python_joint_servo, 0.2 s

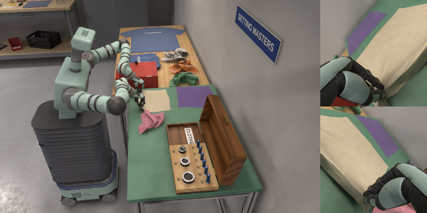R joints 106 65 -83 136 85 -95 124, 464 -102 892, 1 0 -100, 99 11 1, 0, tips 11 34 104, 18 39 105, 3 40 105. L joints 100 60 -79 134 85 -102 129, 471 92 876, 2 0 -100, -100 6 -2, 0, tips 14 -30 105, 18 -41 105, 3 -36 104. Torso joints 143. Base. Camera 482 -1397 1847, 7 80 -60, 100 -10 -2
right.servo_j([1.858, 1.130, -1.457, 2.382, 1.487, -1.652, 2.169])
right.gripper.move(0.000)
right.move_thumb(0.011, 0.034, 0.104)
right.move_index(0.018, 0.039, 0.105)
right.move_middle(0.003, 0.040, 0.105)
left.servo_j([1.749, 1.046, -1.383, 2.338, 1.479, -1.779, 2.245])
left.gripper.move(0.000)
left.move_thumb(0.014, -0.030, 0.105)
left.move_index(0.018, -0.041, 0.105)
left.move_middle(0.003, -0.036, 0.104)
torso.move(0.143)
base.move(0.000, 0.000, 0.000)

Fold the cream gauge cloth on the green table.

right.move_thumb(0.016, 0.064, 0.088)
right.move_index(0.015, 0.021, 0.094)
right.move_middle(0.004, 0.031, 0.100)
left.servo_j([1.775, 1.055, -1.369, 2.330, 1.516, -1.779, 2.228])
left.move_thumb(0.015, -0.046, 0.099)
left.move_index(0.017, -0.032, 0.101)
left.move_middle(0.004, -0.034, 0.103)
